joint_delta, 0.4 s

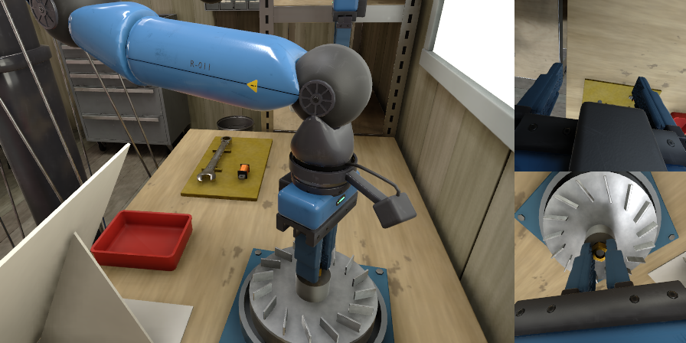R joints 18 29 57 0 -85 -167, 575 -376 107, 0 0 -100, -52 -85 0, 18. L joints -5 33 77 0 -109 5, 617 165 254, 0 0 -100, 0 -100 0, 94. Torso joints 830. Base. Camera 562 -695 424, -15 85 -50, 99 16 -2

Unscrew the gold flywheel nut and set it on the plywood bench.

R500498502500499471515 L500500501500500500500 B500500500
